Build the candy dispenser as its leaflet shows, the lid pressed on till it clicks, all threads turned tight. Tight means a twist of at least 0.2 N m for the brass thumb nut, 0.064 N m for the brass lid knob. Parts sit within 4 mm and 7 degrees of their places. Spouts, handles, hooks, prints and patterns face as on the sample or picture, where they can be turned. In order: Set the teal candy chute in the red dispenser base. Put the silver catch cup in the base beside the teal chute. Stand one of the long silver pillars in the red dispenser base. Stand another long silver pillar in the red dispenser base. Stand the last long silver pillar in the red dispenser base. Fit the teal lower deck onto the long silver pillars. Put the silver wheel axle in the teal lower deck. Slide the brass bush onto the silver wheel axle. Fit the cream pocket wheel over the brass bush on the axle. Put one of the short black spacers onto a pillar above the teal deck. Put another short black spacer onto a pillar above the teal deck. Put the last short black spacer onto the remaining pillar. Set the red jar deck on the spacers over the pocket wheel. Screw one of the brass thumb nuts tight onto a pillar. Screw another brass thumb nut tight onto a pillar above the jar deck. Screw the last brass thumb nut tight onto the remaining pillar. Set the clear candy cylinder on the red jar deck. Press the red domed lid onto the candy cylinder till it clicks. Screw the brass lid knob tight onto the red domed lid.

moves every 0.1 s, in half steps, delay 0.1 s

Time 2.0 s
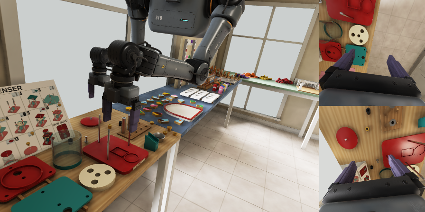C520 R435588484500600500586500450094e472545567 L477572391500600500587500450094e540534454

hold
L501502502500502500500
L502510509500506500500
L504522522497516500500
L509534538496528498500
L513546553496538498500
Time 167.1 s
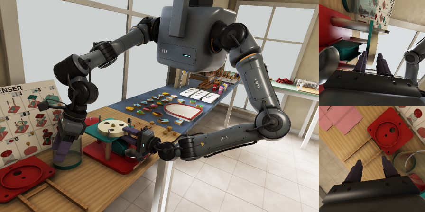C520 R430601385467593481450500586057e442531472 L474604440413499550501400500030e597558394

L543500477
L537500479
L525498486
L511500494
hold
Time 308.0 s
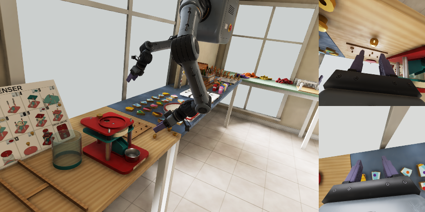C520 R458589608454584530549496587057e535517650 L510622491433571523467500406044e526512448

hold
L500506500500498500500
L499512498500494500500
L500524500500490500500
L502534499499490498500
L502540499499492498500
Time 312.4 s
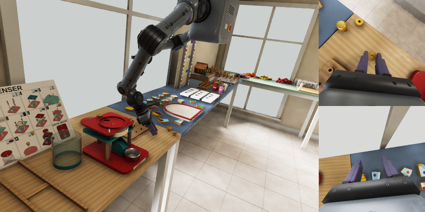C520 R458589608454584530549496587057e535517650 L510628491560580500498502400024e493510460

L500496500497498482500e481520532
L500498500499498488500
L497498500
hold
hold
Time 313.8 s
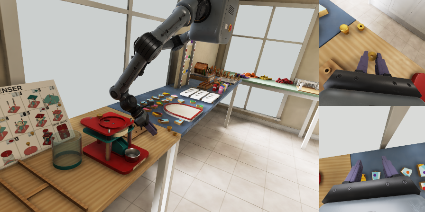C520 R458589608454584530549496587057e535517650 L510629491571570500500500400024e490516468

L500510500
L500510500
L500510500
L500510500
L500512500
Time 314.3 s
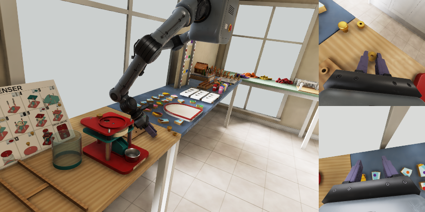C520 R458589608454584530549496587057e535517650 L510631491571570500500500400024e490519470

L500510500
L500508500
L498506501
L498506501
L500506500
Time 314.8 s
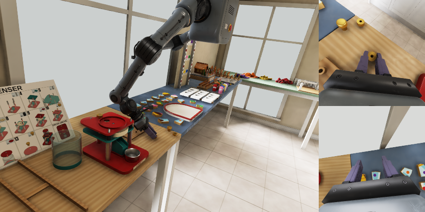C520 R458589608454584530549496587057e535517650 L510634491571570500500500400024e490521472

hold
L500500500
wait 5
L500500500500500500520
hold
hold
hold
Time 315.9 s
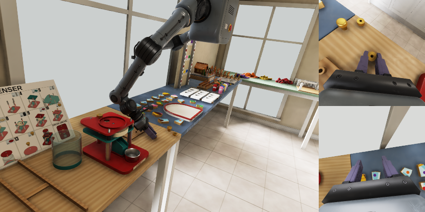C520 R458589608454584530549496587057e535517650 L510634491571571500500500400024e490521472

hold
hold
hold
L499492498
L499480498
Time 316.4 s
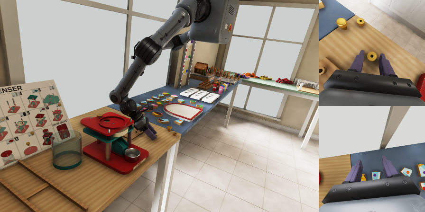C520 R458589608454584530549496587057e535517650 L510634491571570500500500400044e490521472

L499464498e488466474
L503452500e486454468
L500456500e494464472
L502470499
L503486500
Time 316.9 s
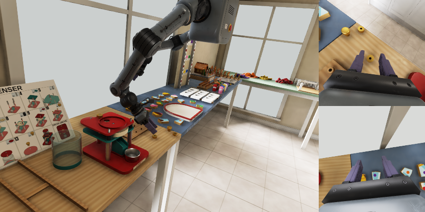C520 R458589608454584530549496587057e535517650 L510624491571571500500500400044e488513466

hold
hold
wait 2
L498500501500500503500
L498502501498498507500
L502504499498496514500
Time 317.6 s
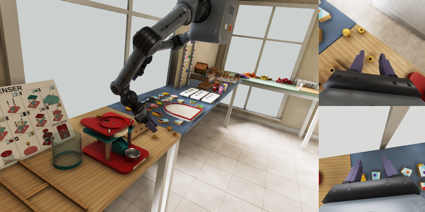C520 R458589608454584530549496587057e535517650 L510623491570572500500500400044e488511464

L502506499497494522500
L500508500496490528500
L498510501495490534500
L500508500495490536500
L498506501495488536500
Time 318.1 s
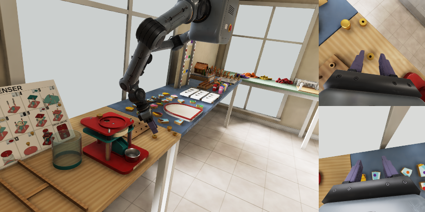C520 R458589608454584530549496587057e535517650 L510625491550587501507497400044e492503456

L498506501495488536500
L498508501496488538500
L499506498498488537500
L499504498497490535500
L497504500496492531500
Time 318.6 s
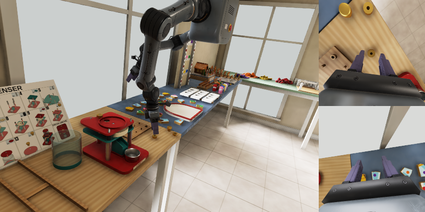C520 R458589608454584530549496587057e535517650 L510627491517598501520498402044e495494449

L498504501497492525500
L497502500498494517500
L499500498499498508500
L500500500501498504500
hold
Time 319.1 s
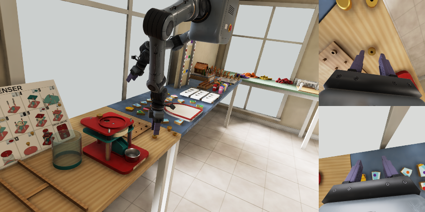C520 R458589608454584530549496587057e535517650 L509627491500600500525499403044e498494448

L500500500500500500500
hold
hold
hold
L500506500
L501514502
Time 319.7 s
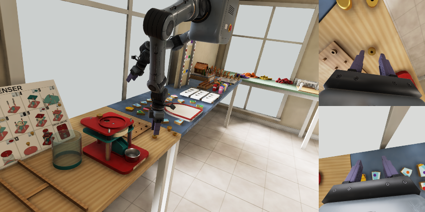C520 R458589608454584530549496587057e535517650 L509627491500600500525500403044e498494448

L501524502
L501530502
L500524500
L500516500
hold
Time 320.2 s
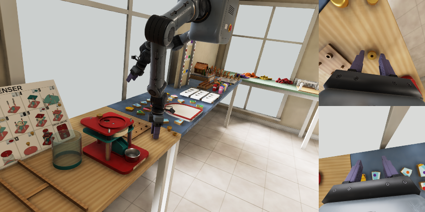C520 R458589608454584530549496587057e535517650 L509633491500600500525500403044e500499449

hold
L501500502500500500470
hold
hold
hold
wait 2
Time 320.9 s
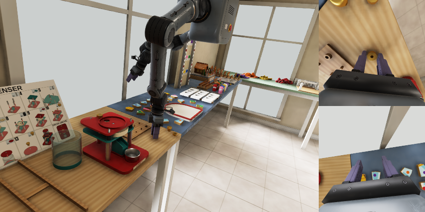C520 R458589608454584530549496587057e535517650 L510634491500600500525500403026e500500449

hold
hold
L498490497
L494478495
L482462483
L473446471
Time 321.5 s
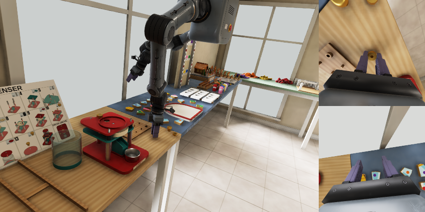C520 R458589608454584530549496587057e535517650 L509632491500600500525500403026e499497448

L460432455
L453426448
L448422444
L448420444
L448420444
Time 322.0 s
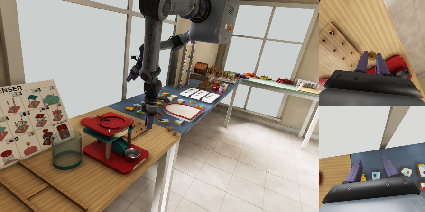C520 R458589608454584530549496587057e535517650 L498613479500600500525500403026e493474446

L446422446
L448422444500498500500
L450426448
L458448454
L466472463
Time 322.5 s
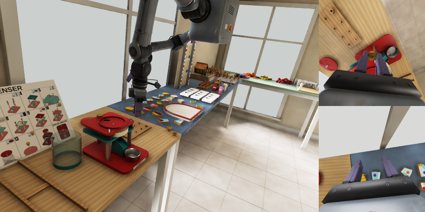C520 R458589608454584530549496587057e535517650 L483592464500600500526500403026e489448450

L481500479
L492516493
L500514500
hold
L500500500
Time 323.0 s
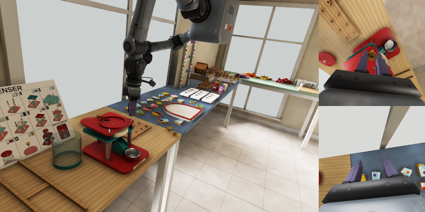C520 R458589608454584530549496587057e535517650 L479591459500600500526500403026e489446451

hold
hold
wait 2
L500502500
L499506498
L500510497502500499500
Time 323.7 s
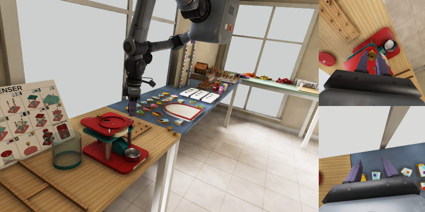C520 R458589608454584530549496587057e535517650 L479591459500600500526500403026e489446451

L500510497
L502508499502500499500
L500508500
L500508500
L500508500
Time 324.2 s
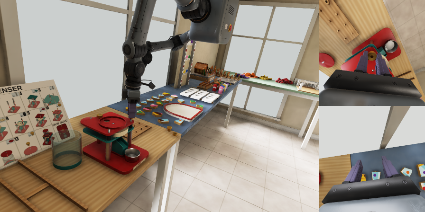C520 R458589608454584530549496587057e535517650 L479594459501600501526501403026e489449450

L500508500
L500508500
L500508500
L500510500
hold
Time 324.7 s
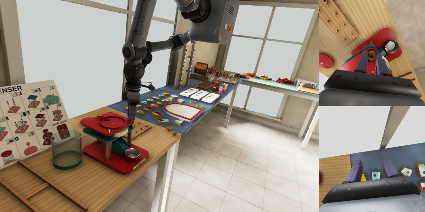C520 R458589608454584530549496587057e535517650 L479596459501600501526501403025e489451449

L500500500
hold
hold
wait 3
L500500500500528500500
L500500500500558500500
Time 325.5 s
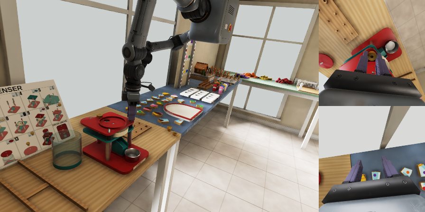C520 R458589608454584530549496587057e535517650 L479596459501600501523501403025e489452449

L500500500500582500500
L500500500500598500500
L500500500500604500500
L500500500499606498500
L500500500499608498500
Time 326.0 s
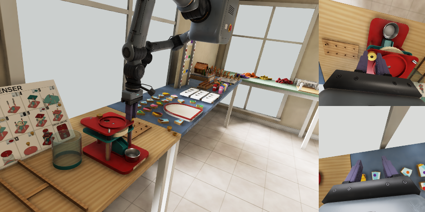C520 R458589608454584530549496587057e535517650 L479596459501600500442500418025e488451450

L500500500500608500500
L499500498502608499500
L499500498502608499500
L499500498500608500500e486498511
L499500498500606500500
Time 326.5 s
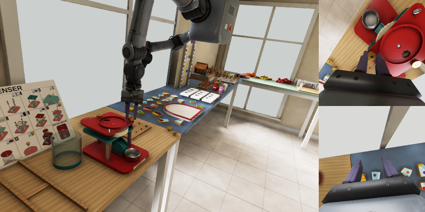C520 R458589608454584530549496587057e535517650 L479596459501600499400501507025e486451452

L499500498500606500500
L499500498500608500500
L498500501500608500500
L500500500500608500500
L500500500500608500500e484500515
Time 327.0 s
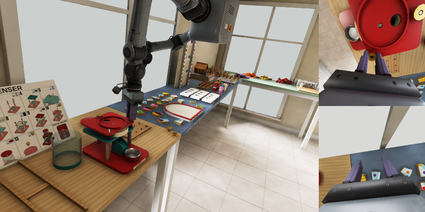C520 R458589608454584530549496587057e535517650 L479596459499600499454501589024e483451454

L500500500500606500500
L500500500500606500500
L500500500500608500500
L500500500500608497500
L499500498499606498500e477502523
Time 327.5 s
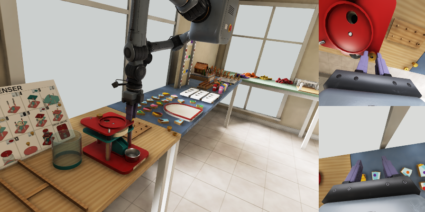C520 R458589608454584530549496587057e535517650 L479596459498600500551501586024e479450458

L499500498500608500500
L499500498500608500500e488502511
L499500498500608500500e497502502
L499500498502606499511
L499500498502590499500
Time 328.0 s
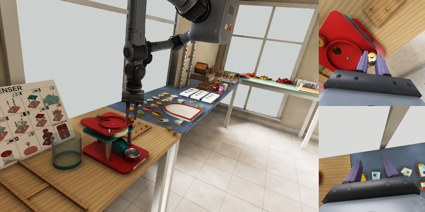C520 R458589608454584530549496587057e535517650 L479596459499600501600501501024e475451462

L499500498500568500500
L499500498500538500500
L500500500500512500500
hold
hold
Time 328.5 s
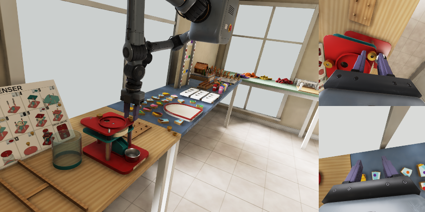C520 R458589608454584530549496587057e535517650 L479596459500600501592501460035e473451464

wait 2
L500502500500472500500
L500502500500440500500
L500500500500414500500
L500500500500398500500e518498481
L500500500500390500500
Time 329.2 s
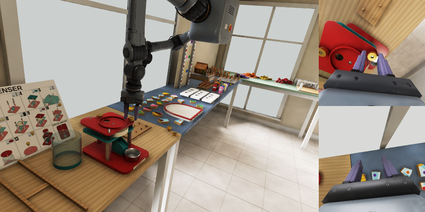C520 R458589608454584530549496587057e535517650 L479596459500600501600500499035e475451461

L500500500499388498500
L500500500500388500500
L500500500498388501500
L500500500498388501500
L500502500500388500500e510502490
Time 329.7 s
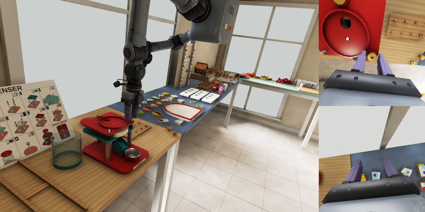C520 R458589608454584530549496587057e535517650 L478596459499600500550501587035e481451456

L502502499500388500500
L500500500500390500500
L500500500500388500500
L500500500500388500500
L500500500498388501500
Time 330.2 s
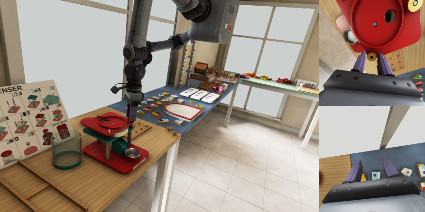C520 R458589608454584530549496587057e535516650 L479596459499600499449500586035e484451453

L500500500498388501500
L502500499500388500500
L500500500500388500500
L500500500500388500500
L500500500500388500500
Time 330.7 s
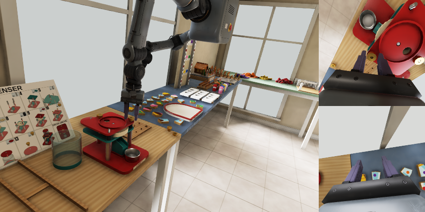C520 R458589608454584530549496587057e535516650 L479596459501600499400500497035e487452451

L502500499500388500500
L500500500500388500500
L500500503500388500500
L501500502500388500500
L501500502500388500500
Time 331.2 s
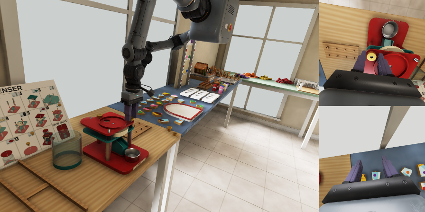C520 R458589608454584530549496587057e535516650 L479596459501600500454500411035e489452449

L500500500500392500477
L500500500500408500500
L500500500500428500500
L500500500500460500500
L500500500500488500500
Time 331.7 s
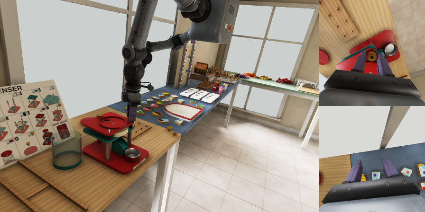C520 R458589608454584530549496587057e535516650 L479596459501600501542500409030e491453448

L498500501500498500500
hold
hold
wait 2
L500500500500528500500
L500500500500560500500
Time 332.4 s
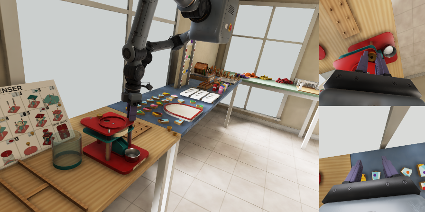C520 R458589608454584530549496587057e535516650 L479596459501600501548500412024e491453448

L500500500500586500500
L500500500500602500500e489496508
L500500500500610500500
L500500500500612500500
L500500500502612499500
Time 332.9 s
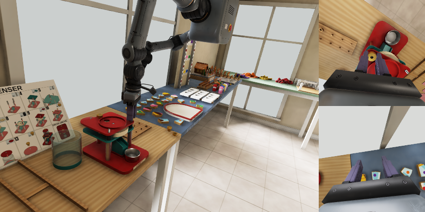C520 R458589608454584530549496587057e535517650 L479597459501600500469500405024e489452449

L500500500502612499500
L500500500500612500500
L500500500500612500500
L500500500502610499500
L498500501500610497500
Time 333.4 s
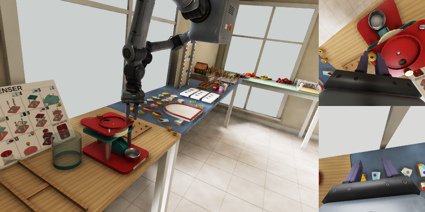C520 R458589608454584530549496587057e535517650 L479597459500600499402500481024e487452451

L498500501499612498500
L500500500500612500500e486496511
L500500500502612499500
L500500500500612500500
L498500501500612500500
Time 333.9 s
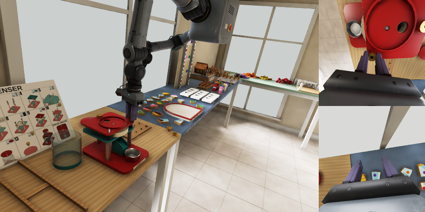C520 R458589608454584530549496587057e535517650 L479597459500600499435501576024e484451453

L498500501500612500500
L498500501500612500500
L498500501499612498500e484498515
L498500501500612500500
L498500501502612499500
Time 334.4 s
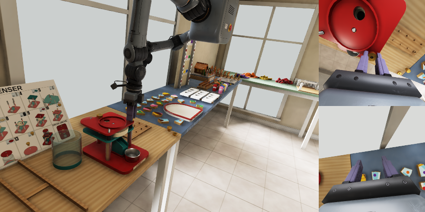C520 R458589608454584530549496587057e535517650 L479597459499600500535501594024e481451456

L498500501502610499500
L498500501500612500500e481500517
L498500501500612500500
L498500501502608499511
L498500501500592500500
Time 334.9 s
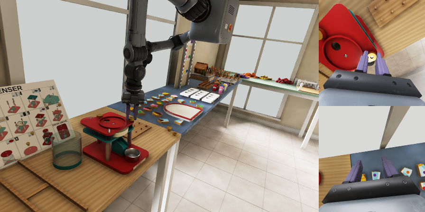C520 R458589608454584530549496587057e535517650 L479597459499600501599501515024e477451460

L498500501500572500500e482502519
L502500499499540498500
hold
L502500499500502500500
hold
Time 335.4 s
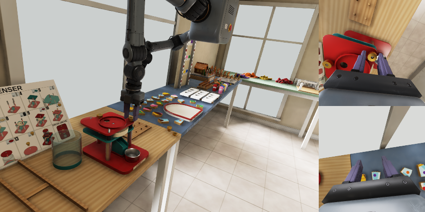C520 R458589608454584530549496587057e535517650 L479597459500600501593500462035e473451464

hold
hold
L500500500500470500500
L500500500500440500500
L500500500500416500500
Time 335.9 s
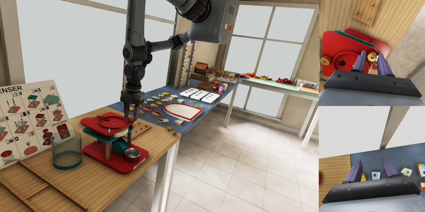C520 R458589608454584530549496587057e535517650 L479597459500600501597500476035e474451463

L500500500500398500500
L500500500500390500500
L500500500500388500500e515500486
L499500498500388500500
L499500498498388501500
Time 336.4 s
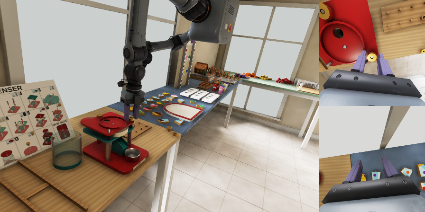C520 R458589608454584530549496587057e535517650 L478597459499600501574500568035e479451458

L500500500498388501500
L503498500500388500500
L500498500500388500500
L500500500500388500500
L500502500500388500500
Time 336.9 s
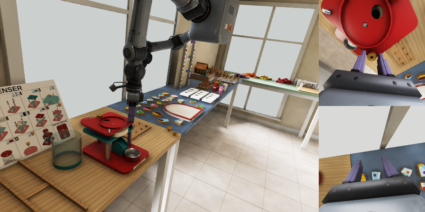C520 R458589608454584530549496587057e535517650 L479597459499600499477500597035e483451454

L499500498498388501500
L499500498498388501500
L502500499500388500500
L501500502500388500500e503502498
L500500500500390500500
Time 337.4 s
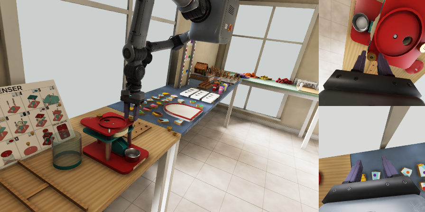C520 R458589608454584530549496587057e535517650 L479597459500600499404501527035e486452451

L500500500500390500500
L500500500500388500500
L500500500500388500500
L500500500500388500500
L501500502500388500500
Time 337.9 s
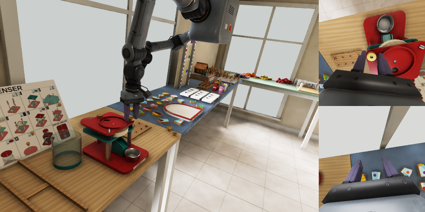C520 R458589608454584530549496587057e535517650 L479597459501600500430501429035e488452450

L501500502500388500500
L500500500500388500500
L500500500500392500477
L500500500500408500500
L500500500500428500500
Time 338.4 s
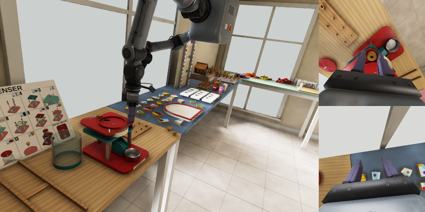C520 R458589608454584530549496587057e535517650 L479597459501600501525501403035e490453448

L500500500500460500500
hold
L500500500500498500500
hold
hold
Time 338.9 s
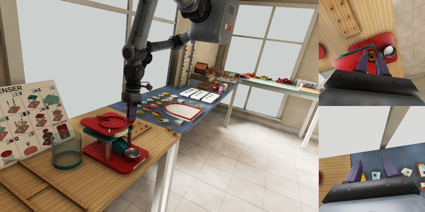C520 R458589608454584530549496587057e535517650 L479597459501600501549501413025e491453448

hold
L500500500500528500500
L500500500500560500500
L500500500500586500500
L500500500500602500500
L500500500500610500500
